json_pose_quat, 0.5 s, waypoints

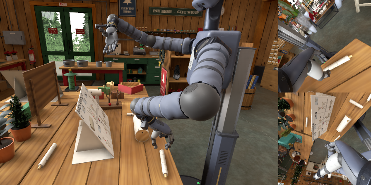R 593 82 533, -3 100 -4, -18 -5 -98, 96, tips 15 -12 123, 21 106 124, 4 106 125, -13 107 122, -28 104 102. L 239 304 91, 0 -6 -100, 97 23 -2, 33, tips 16 -22 124, 23 -69 124, 6 -70 124, -10 -40 65, -21 -39 59. Base. Camera 227 934 562, 18 -93 -33, -98 -20 2
{"right": {"position": [0.593, 0.082, 0.533], "rotation": [0.687, -0.721, 0.053, 0.073], "gripper": 0.096, "thumb": [0.015, -0.012, 0.123], "index": [0.021, 0.106, 0.124], "middle": [0.004, 0.106, 0.125], "ring": [-0.013, 0.107, 0.122], "little": [-0.028, 0.104, 0.102]}, "left": {"position": [0.239, 0.304, 0.091], "rotation": [0.016, 0.620, 0.784, -0.023], "gripper": 0.033, "thumb": [0.016, -0.022, 0.124], "index": [0.023, -0.069, 0.124], "middle": [0.006, -0.070, 0.124], "ring": [-0.010, -0.040, 0.065], "little": [-0.021, -0.039, 0.059]}, "base": [0.000, 0.000, 0.000]}

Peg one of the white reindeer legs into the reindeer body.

{"right": {"position": [0.581, 0.075, 0.503], "rotation": [0.780, -0.526, 0.252, 0.227]}, "left": {"position": [0.223, 0.326, 0.056], "rotation": [0.000, 0.643, 0.766, 0.000], "gripper": 0.038, "thumb": [0.015, -0.020, 0.125], "index": [0.023, -0.073, 0.125], "middle": [0.006, -0.073, 0.125], "little": [-0.021, -0.039, 0.060]}}
